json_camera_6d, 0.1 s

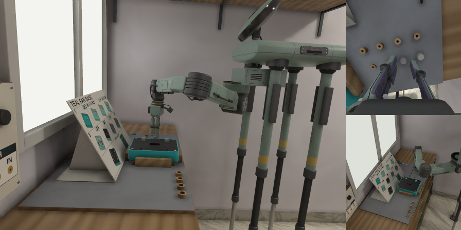R -91 91 1252, -6 98 18, 21 -16 96, 34. Base. Camera 1144, 6 -98 -19
{"arm": {"position": [-0.091, 0.091, 1.252], "rotation": [-0.975, -0.099, 0.201, 0.215, -0.164, 0.963], "gripper": 0.034}, "base": [0.000, 0.000, 0.000]}

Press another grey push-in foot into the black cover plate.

{"arm": {"position": [-0.092, 0.103, 1.254], "rotation": [-0.975, -0.099, 0.200, 0.215, -0.164, 0.963], "gripper": 0.034}, "base": [0.000, 0.000, 0.000]}
